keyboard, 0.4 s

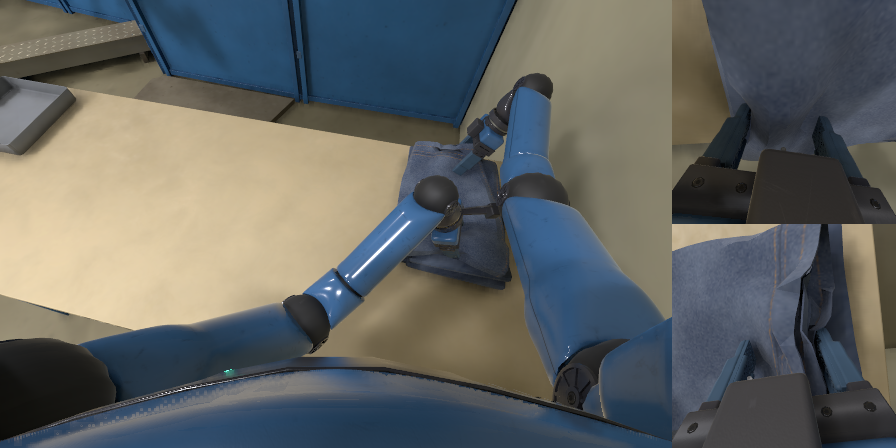R 335 643 567, -42 91 -8, 23 19 95, 68. L 278 643 331, 46 88 9, 23 -22 95, 69. Base. Head 0 60. Camera 1536, 0 87 50, 100 0 0

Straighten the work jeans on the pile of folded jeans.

R> d1 r2 w4 z13 L> a2 r1 s5 z12
